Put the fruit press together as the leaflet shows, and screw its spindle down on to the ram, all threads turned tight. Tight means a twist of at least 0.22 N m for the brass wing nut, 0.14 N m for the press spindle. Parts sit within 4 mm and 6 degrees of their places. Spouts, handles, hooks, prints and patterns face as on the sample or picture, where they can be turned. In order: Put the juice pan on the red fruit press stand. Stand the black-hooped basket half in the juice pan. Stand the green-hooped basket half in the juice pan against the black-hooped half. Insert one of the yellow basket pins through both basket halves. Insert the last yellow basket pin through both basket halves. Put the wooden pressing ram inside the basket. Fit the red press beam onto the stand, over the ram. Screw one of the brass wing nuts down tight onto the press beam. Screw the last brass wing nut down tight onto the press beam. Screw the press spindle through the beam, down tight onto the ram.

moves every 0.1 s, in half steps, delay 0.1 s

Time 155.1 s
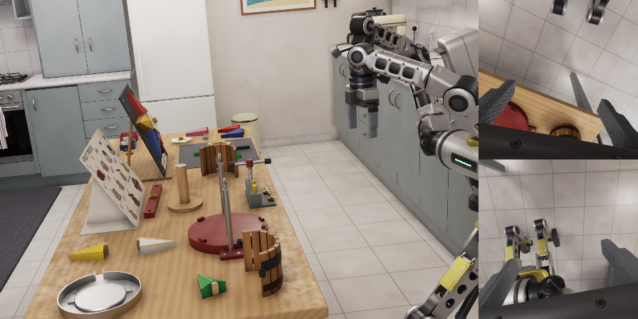C516 R591592723500600500473500596110e642572760 L578606661500600500527500404110e636578627

hold
R500496500 L500496500
R500484500e500484500 L500484500e500484500
R500468500e500466500 L500468500e500466500
R500456500e500458500 L500456500e499458502
R500448500e498456495 L500448500e496464507
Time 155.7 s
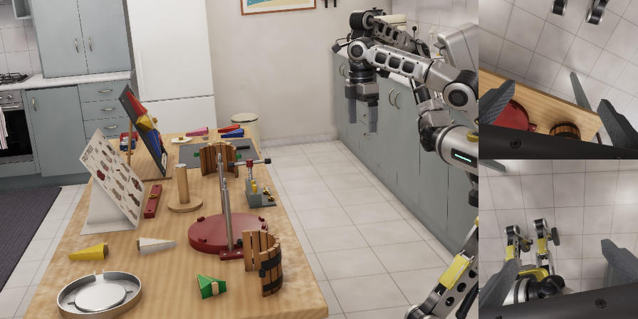C516 R591586723500600500473500596110e642566760 L578599661500600500527500404110e636572628

R500452500e499458497 L500454500e497464505
R500462500e500460500 L500462500e500460500
R500464500e499462502 L500462500e501460498
R500462500e500460500 L500460500e500460500
R500460500e500460500 L500460500e500460500
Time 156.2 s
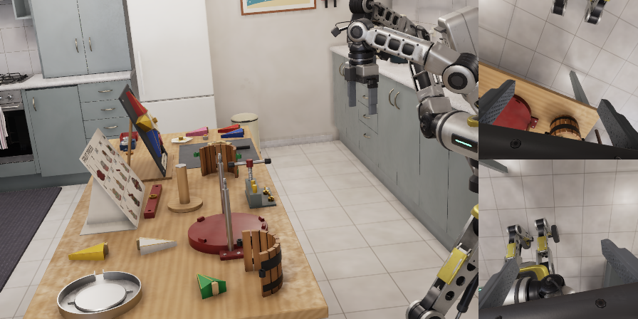C516 R591575723500600500473500596110e642557760 L578589661500600500527500404110e635563628

R500462500e499460502 L500462500e501460498
R500470500e502462505 L500470500e503456495
R500484500e502474505 L500484500e504466493
hold
hold
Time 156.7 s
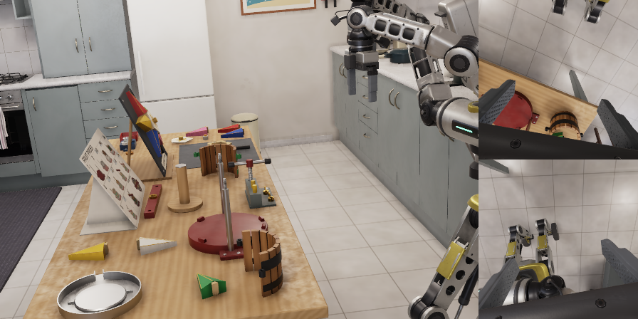C516 R591567723500600500473500596110e642547760 L578581661500600500527500404110e636552627

hold
hold
hold
B500500494
B500500479
B500500464
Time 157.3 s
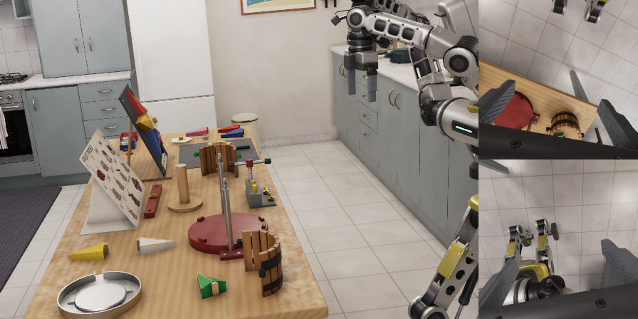C516 R592567725500600500475500597110e645547761 L577581664500600500525500403110e635552628

L500498504 B500500458
R501500503 B500500464
L500500500 B500500481
B503500492
L500500496 B511500489
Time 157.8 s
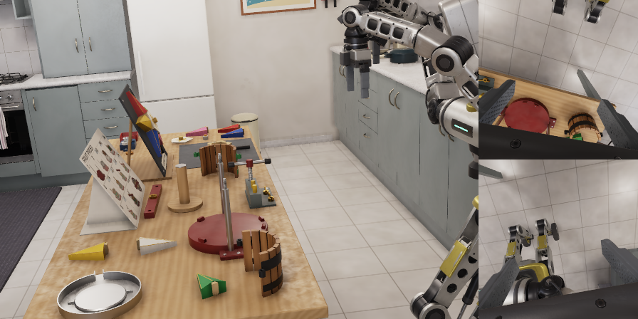C516 R598567735500600500486500599110e654547764 L577581675500600500514500401110e630553634

R496500498 B520500478
B529499467
R497500501 L496502503 B537498457
B544498448
R499500502 B550498441
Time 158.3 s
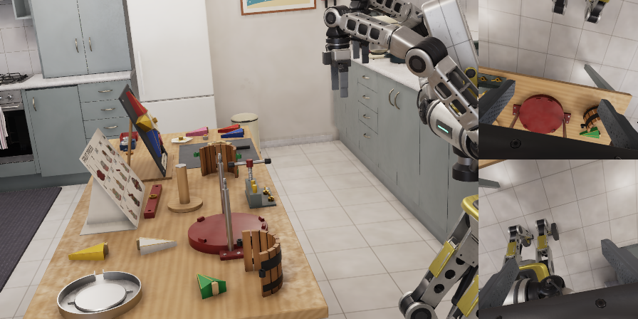C516 R592567742500600500497500600110e651547765 L563581685500600500503500400110e614553637

L499500502 B555497435
B560496430
R501502503 B563495426
B565495423
B566495422
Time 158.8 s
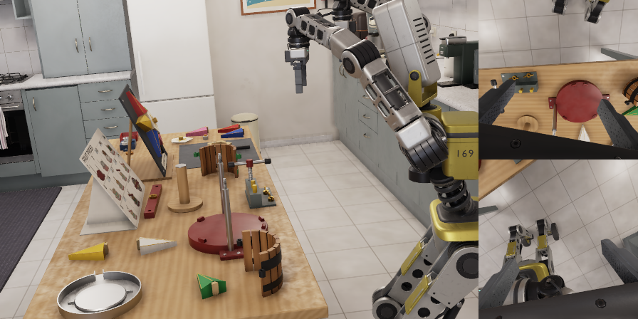C516 R580567764500600500527500596110e643547769 L536581718500600500473500404110e568553659

B565495422
B563495425
B561496428
B557497432
B552497438
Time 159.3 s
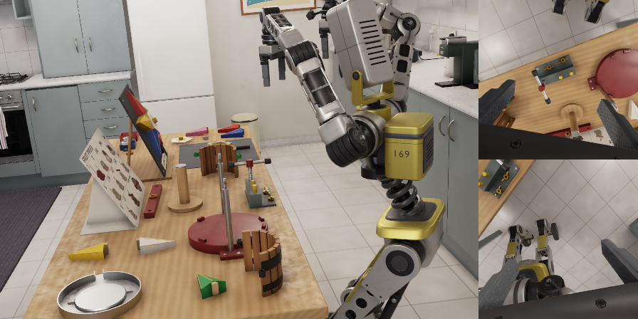C516 R575567788500600500553500585110e637547775 L520581756500600500447500415110e534553691

B546497446
B539498454
L501498498 B532499463
R499498497 B523500472
B515500482
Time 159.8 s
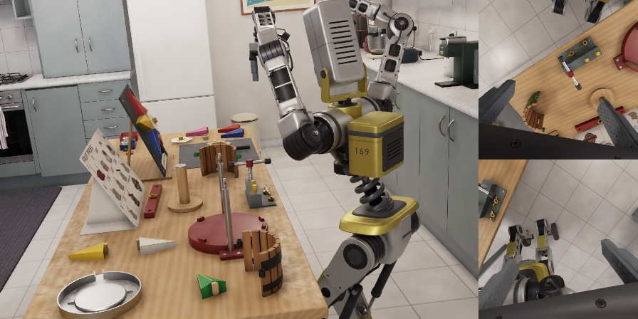C516 R575567802500600500566500575110e635547778 L516581779500600500434500425110e520553711

L500500496
R501500498
L501498498
hold
hold
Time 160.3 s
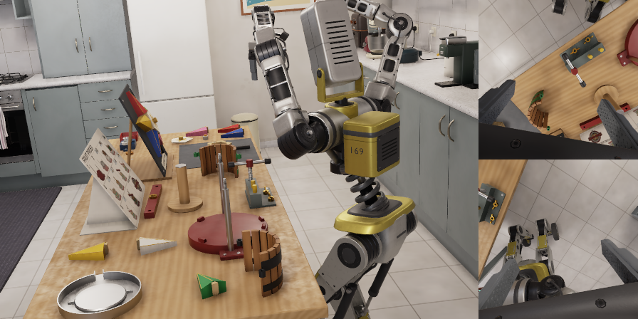C516 R575567803500600500567500574110e634547779 L516581781500600500433500426110e518553714

hold
hold
L491506486500492500500
L481516472500484500494e466480459
L467524452500472500500e443476437
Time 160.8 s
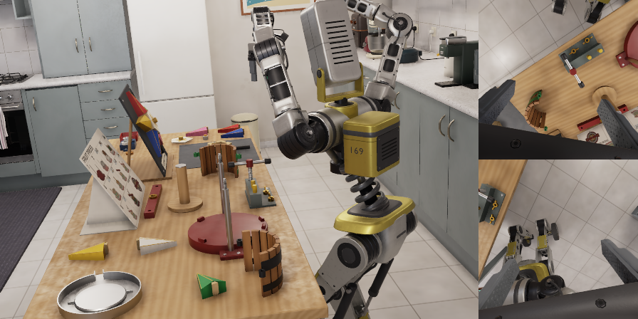C516 R575567803500600500567500574110e634547779 L514583779500600500437500422104e514550710

L456532435500462500495e439474419
L446540419500454500500e435480406
L440548409500448500494e423496402
L438550405500444500500e419512402
L438550405498444499495e422524405
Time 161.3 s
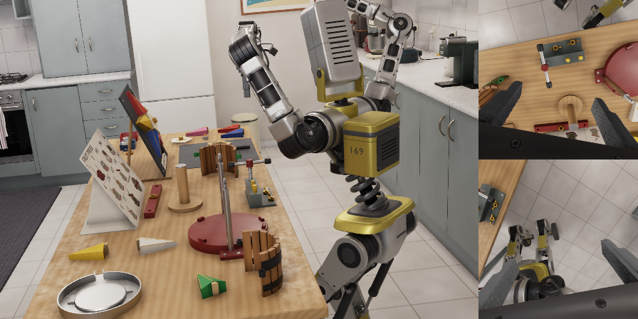C516 R575567803500600500567500574110e634547779 L500593759500600501473501404093e499547690

L438550405498446499500e428534406
L438550405498444499495e439542406
L436550404498444499500e446552407
L436548404498444499494e453558406
L437550407499444502500e460564410
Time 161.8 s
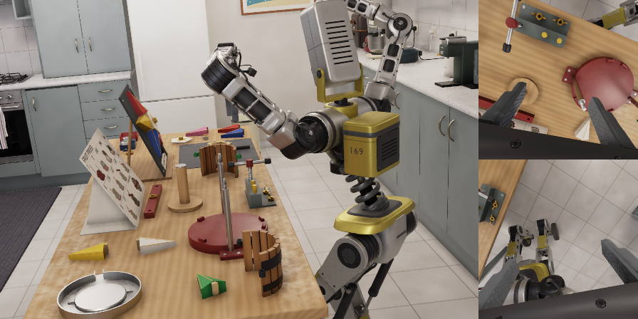C516 R575567803500600500567500574110e634547779 L482607733501600501526501403077e480557663

L437550407499446502495e469572410
L438550405498446499500e477578412
L438548405498444499494e486584417
L437548407499444502500
L437550407500444500495e503592427
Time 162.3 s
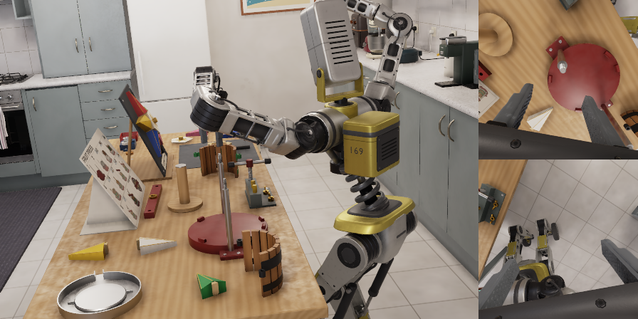C516 R575567803500600500567500574110e634547779 L465621707500600501571500430066e472578638

L436548404498444499500e509592437
L436548404497444501494
L435548406499446502500
L435548406500446500495
L435550406498444499500
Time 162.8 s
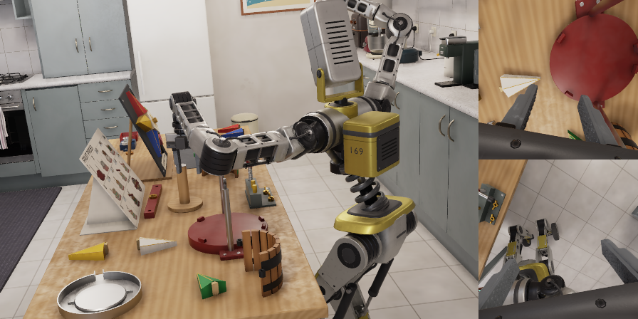C516 R575567803500600500567500574110e634547779 L447635681500600501597500476050e476603620

L435550406497444501495
L436548404499446502500
L434546403499446502494
L433548405497444501500
L433548405497444501495
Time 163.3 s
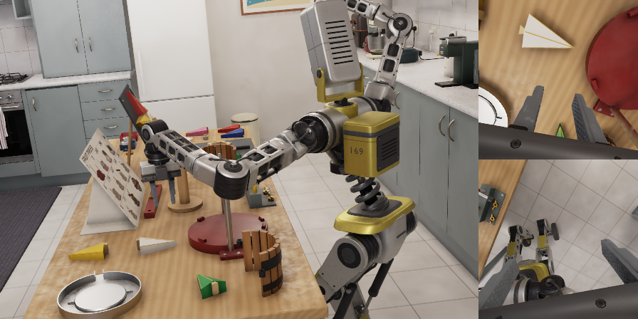C516 R575567803500600500567500574110e634547779 L428650652500600500594499535039e484618613

L433548405499444502500
L433548405499446502495
L436546408499448502500
L439542415499450502497
L448542431499460502500
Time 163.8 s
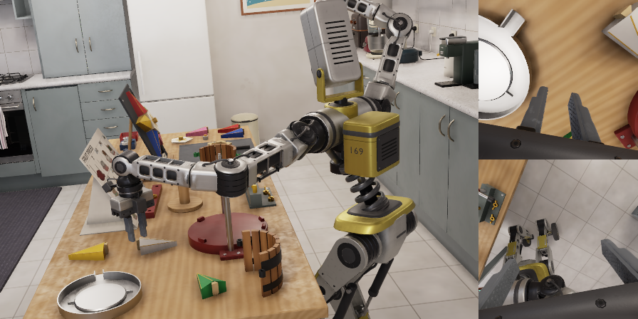C516 R575567803500600500567500574110e634547779 L411664626501600500564499576026e481615614

L462540452499472502500
L479538475501486503500
L490532493501496503500
L496520500
L497504501499500502500
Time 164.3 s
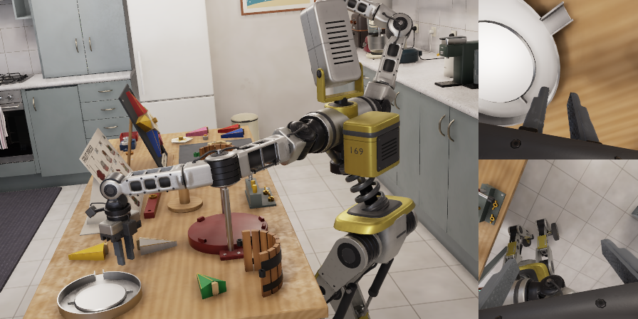C516 R575567803500600500567500574110e634547779 L406673619501600501554499584026e478611617

hold
hold
L496516503500498500500
L495534502
L496544500499498502500
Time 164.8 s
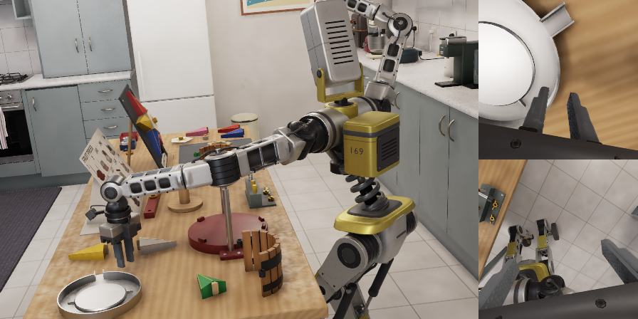C516 R575567803500600500567500574110e634547779 L406677620500600500553500585026e477611619

L497548501
L499542502
L500532500
L500516500
L500504500
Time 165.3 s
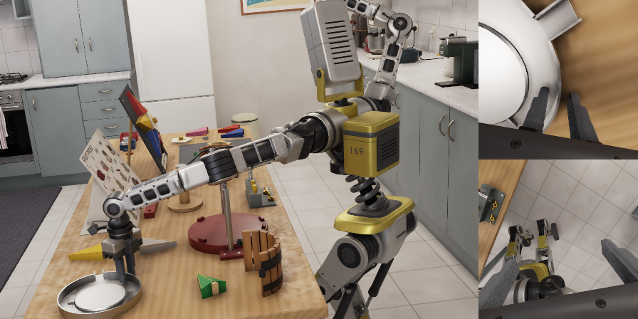C516 R575567803500600500567500574110e634547779 L405687620500600500552500585026e475611621

hold
L500500500500500500474
hold
hold
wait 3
L500480500
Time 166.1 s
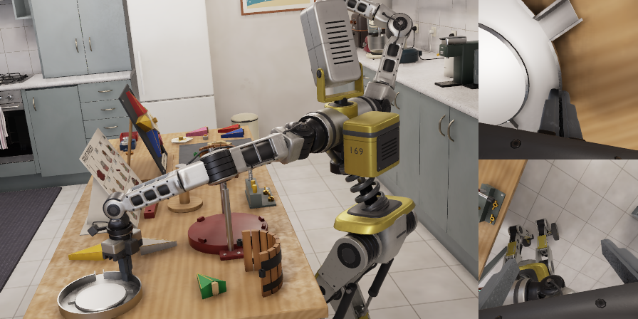C516 R575567803500600500567500574110e634547779 L405687620500600500552500585002e475611621

L503460504500502500500
L511438517499510502500
L524424536497522501500
L542436561497538501500
L559458584499552502500e536520467
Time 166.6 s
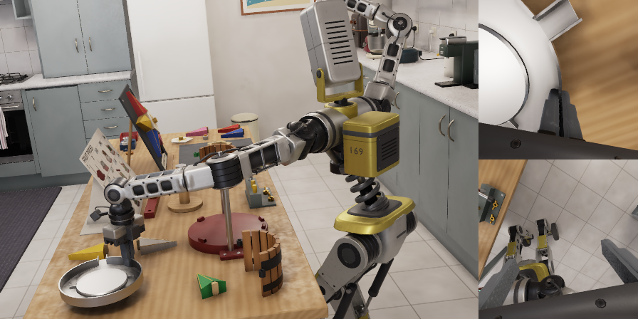C516 R575567803500600500567500574110e634547779 L410673626500600501562499578002e482615614

L570468597499560502500
L576472603497564501500
L574474606499566502500
L574474606500566500500
L575472604500564500500
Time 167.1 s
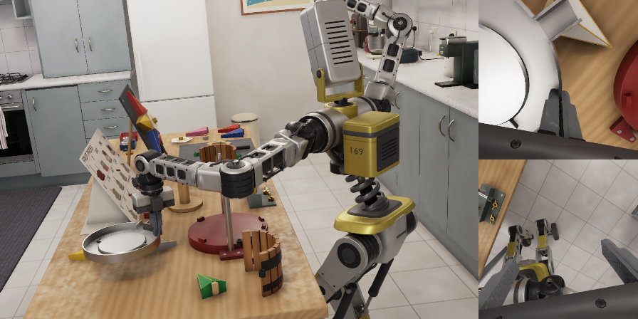C516 R575567803500600500567500574110e634547779 L427666650500600500593500537002e487616610

L575474602502562501500
L565478590502554501500
L553480574502544501500
L538486552500532500500
L523490533501520503500
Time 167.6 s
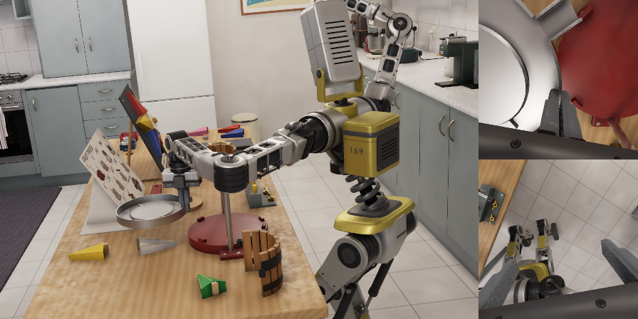C516 R575567803500600500567500574110e634547779 L447659676501600500598499481002e481612614

L511494517501510503500
hold
hold
hold
L500496500503500504500
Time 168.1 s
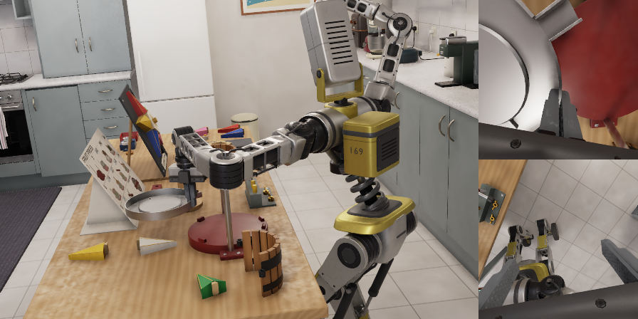C516 R575567803500600500567500574110e634547779 L449659679501600500597499474002e480612615

R500492500e500492500 L500490500e504498497
R500478500e500478500 L499476502e500482500
R500466500e500464500 L499462502500500504500e500466500
R502454501e498458499 L500450500e500460500
R502448501e495456497 L500444500e500458500
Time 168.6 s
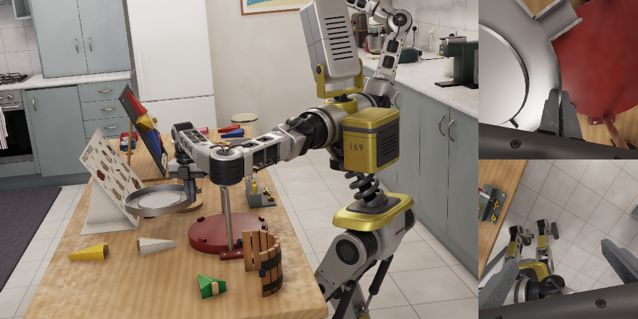C516 R575563803500600500567500574110e634543779 L449654679500600500597500474002e481608615

R500454500e498458499 L500452500e500460500
R500460500e500460500 L500458500e500460500
R502462501e502462501 L497458501e501462498
R502460501e500460500 L500458500e500462500
R500462500e502460501 L500458500e501460498
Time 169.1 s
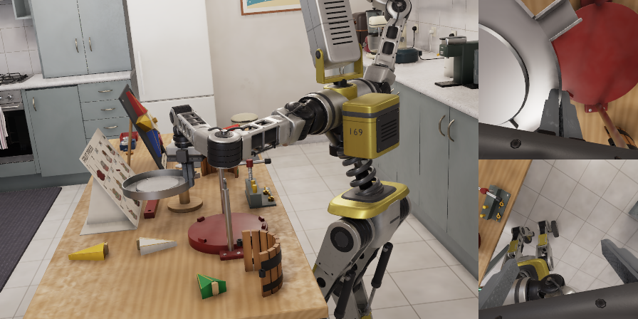C516 R575550803500600500567500574110e633531779 L449641679500600500597500474002e480596615

R501462498e502460501 L500458500e501460498
R502462501e502460501 L500460500e501460498
R502470501e506462501 L500468500e501462498
R500486500e506478501 L500482500e501478498
hold
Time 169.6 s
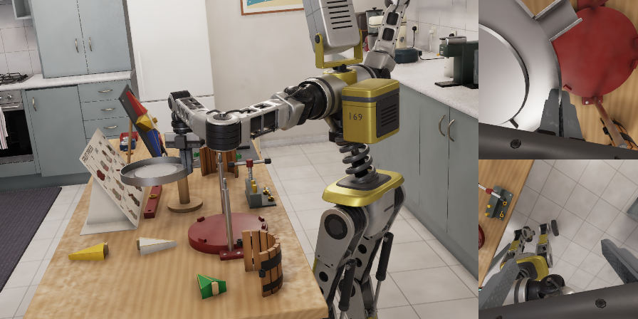C516 R575539803500600500567500574110e634519779 L449631679500600500597500474002e481584615

hold
hold
hold
hold
B500500504
B500500512
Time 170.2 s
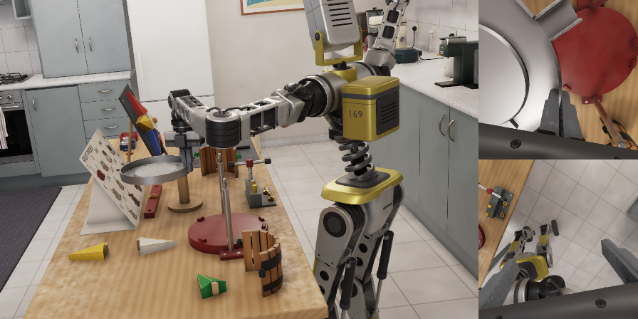C516 R575539803500600500567500574110e634519779 L449631679500600500597500474002e481584614

B500500523
B500500534
L499498497503498504500 B500500544
B500500553
B500500561
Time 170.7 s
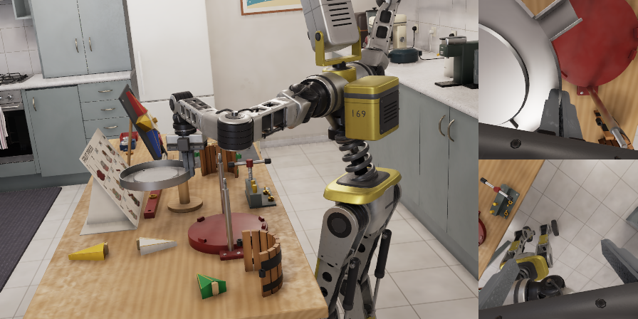C516 R563539802500600500558500582110e622519786 L453631663500600501599500487002e495585601

R498500499 B500500567
B500500571
B500500574
B500500576
L501496498 B500500577
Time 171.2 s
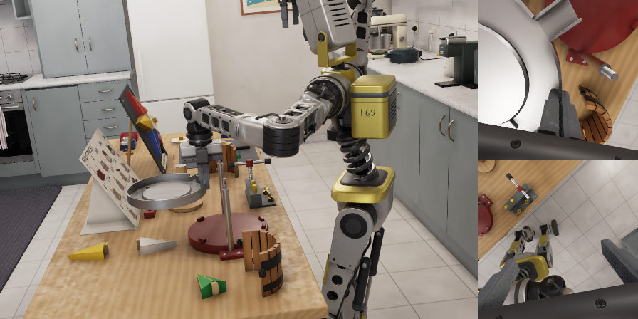C516 R536539794500600500534500594110e597519795 L468631631500600501599500514002e526585582

B500500575
B500500572
B500500567
B500500561
L499498502 B500500554
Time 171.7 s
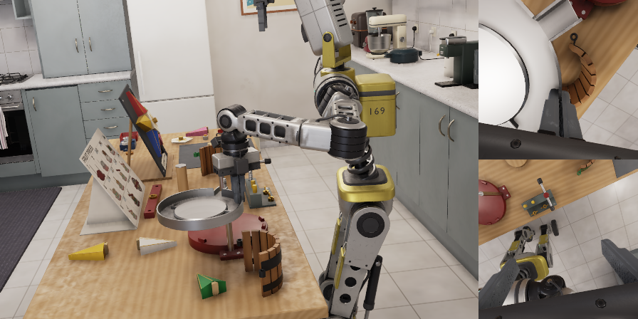C516 R512539779500600500506500600110e571519797 L492631603499600501591500541002e561585573

B500500545
R501500503 L497496501 B500500535
L497496501 B500500525
R503500504 B500500514
L498496504
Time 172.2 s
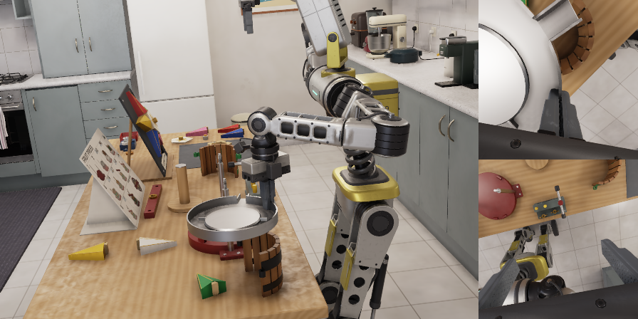C516 R502539769500600500492500600110e560519796 L507631592499600500584500554002e576585572

hold
hold
L498498499
hold
hold
hold
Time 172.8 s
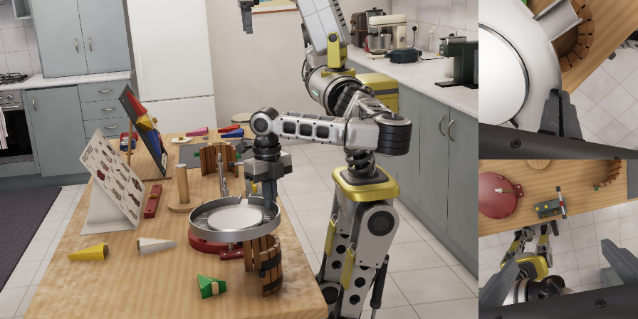C516 R502539769500600500492500600110e560519796 L507631592499600500584500554002e576584572

L499482506498504504500
L498470517498508504500
L493472542499520502500
L488482569497534501500
L482486592496548503500
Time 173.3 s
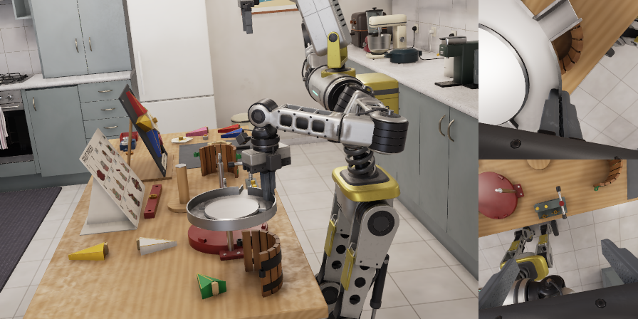C516 R502539769500600500492500600110e560519796 L505626601500600500592500540002e570581571

L480486609498556504500
L480486617501560503500
L479484618501560503500e407446525
L478484620499560502500e399442536
L478484620499560502500e397446547
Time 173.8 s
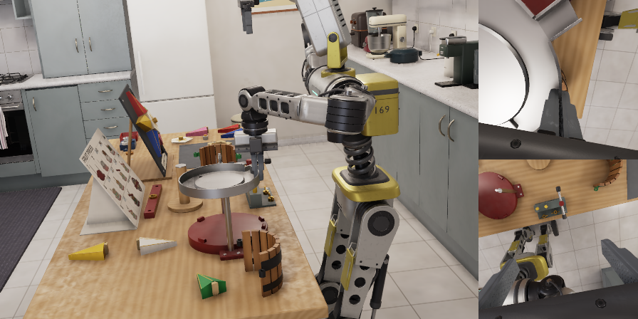C516 R502539769500600500492500600110e560519796 L500622633500600499599500484002e545568577

L479486618501560503500e400456559
L479486614503558504500e408464566
L481494599503550504500e423476563
L485508578503538504500e442490553
L490542547501522503500e458514532
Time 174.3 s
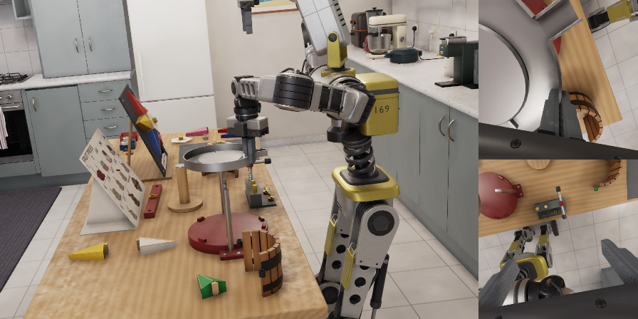C516 R502539770500600500492500600110e560519796 L496622661500600499578500438002e521559595

L493576521504510502500e473532513
L497602505504504502500e479542505
L498614499e480552507
L500618500e480558507
L498618499e482562508
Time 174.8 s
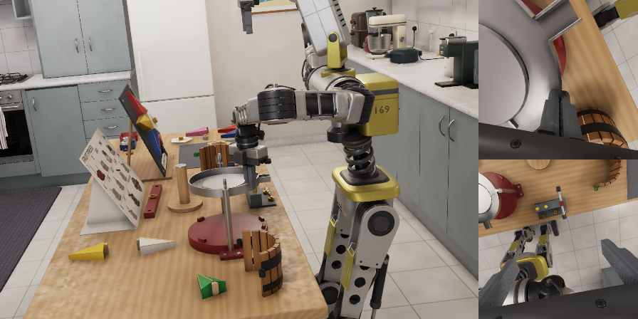C516 R502539769500600500492500600110e560519796 L495650664500600499575499434002e513572599

L498608499e484560512
Re500500500 L499594497e488552509
L498566499e493536505
L500540500e498522504
L500518500
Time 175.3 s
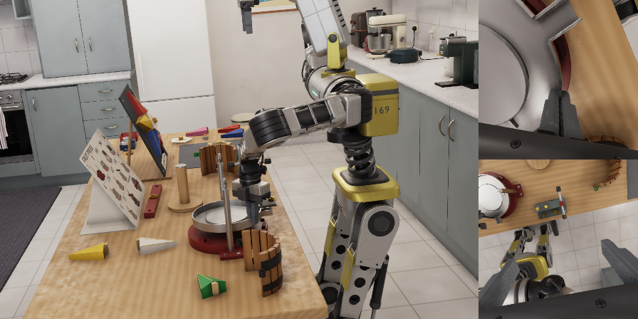C516 R502539769500600500492500600110e560519796 L495673664500600499575500434002e509584602

hold
hold
hold
L500496500504500502500
L499498502
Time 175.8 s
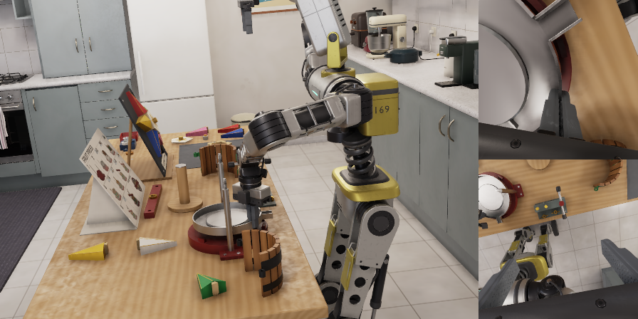C516 R502539769500600500492500600110e560519796 L495673664500600499575500434002e509585602

L497506501504500502500
L496514503505500503500
L497516501
L497514501
L499512502
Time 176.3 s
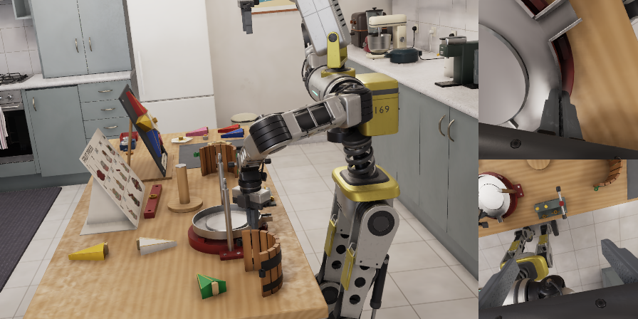C516 R502539769500600500492500600110e560519796 L494677664500600502575501434002e510586602

L499510502
L500504500
hold
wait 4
L497496501
hold
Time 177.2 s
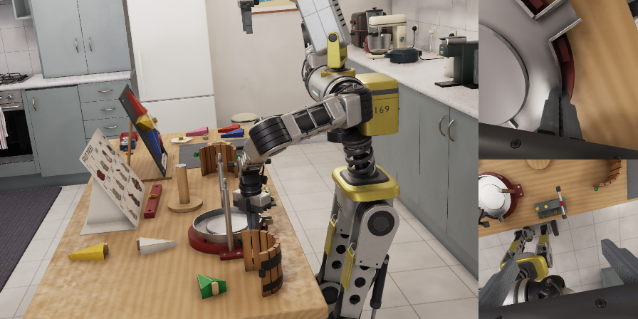C516 R502539769500600500492500600110e560519796 L495679664500600502575501434002e510588602

hold
L499498502
hold
L499500502500500500514
hold
hold
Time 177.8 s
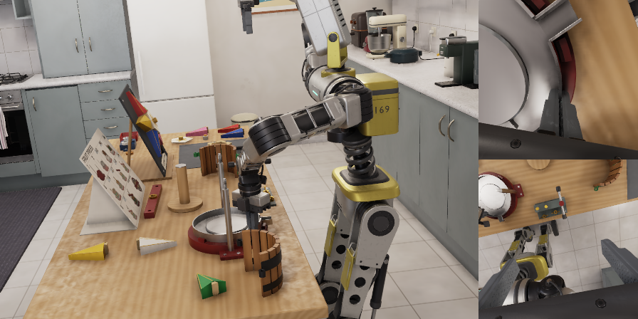C516 R502539769500600500492500600110e560519796 L494679665500600501575501434016e509588603

hold
hold
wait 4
L503502499
hold
hold
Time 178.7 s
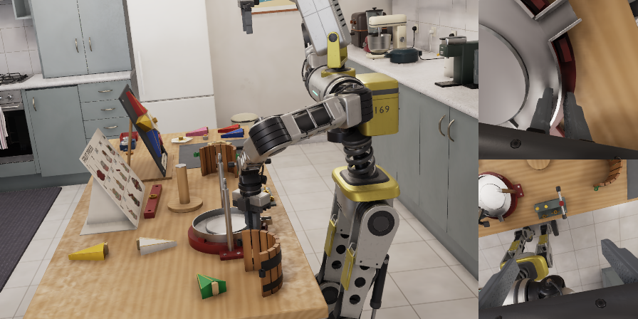C516 R502539769500600500492500600110e560519796 L495679664500600502575501434016e509588603

hold
L500480500
L499456497500498500500
L500428491500496500500
L507408479500490500504
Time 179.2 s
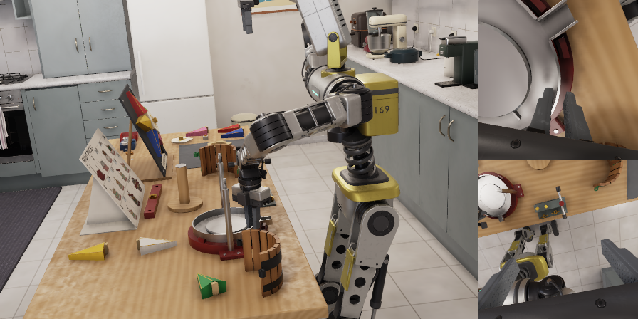C516 R502539769500600500492500600110e560519796 L495670663499600502576502435016e511583600

L514410449498474499500e552448446
L521426418499456497508e577456428
L529450395501444498500
L531470383500440500504
L533480379499438497500
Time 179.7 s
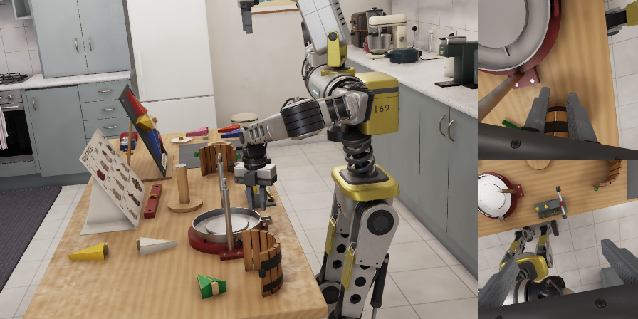C516 R502539769500600500492500600110e560518796 L501652640499600502596501472028e536575580

L532480381499438497503
L531482387496442498500
L527486399496448498500
L521496423498460499500
L514510449498472499500
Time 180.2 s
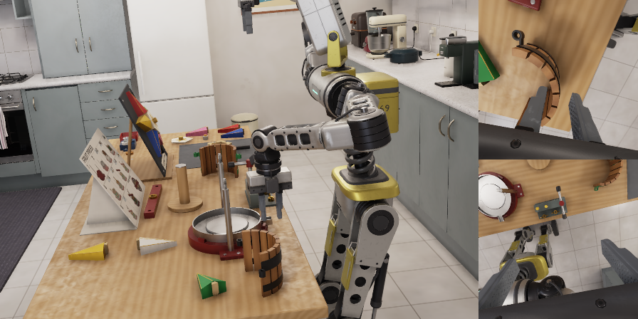C516 R503539769500600500492500600110e560518796 L508648614500600501598500519031e563580572

L505524473498486499500
L500532491
L498522499
hold
hold
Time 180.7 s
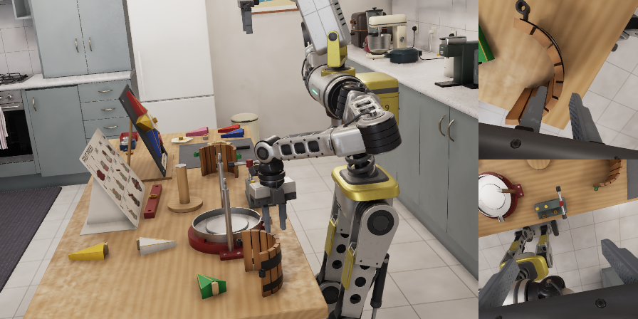C516 R502539769500600500492500600110e560518796 L509653609500600500596500528031e569582571

hold
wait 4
L500516500500498500500
L500534500
L501544498
L501548498
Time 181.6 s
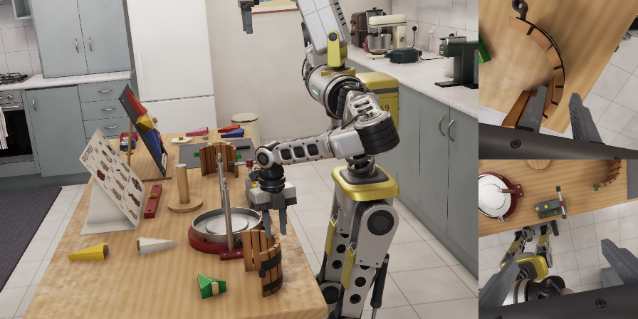C516 R502539769500600500492500600110e560518796 L509658609500600500596500529031e568583571

L502542501
L500532500
L500518500
hold
hold
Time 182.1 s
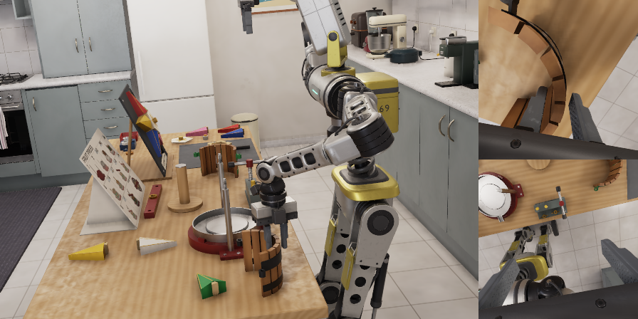C516 R502539769500600500492500600110e560518796 L509666609500600500596500529031e564583572

L500498500500500500469
hold
hold
hold
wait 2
L500480500
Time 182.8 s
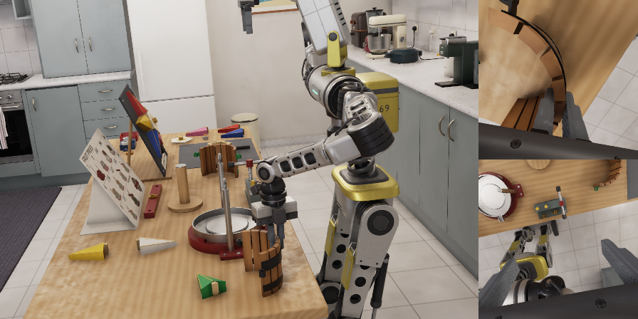C516 R502539769500600500492500600110e560518796 L509666609500600500596500529011e564583572

L500456500
L500426500
L498400499
L498382499
L500374500
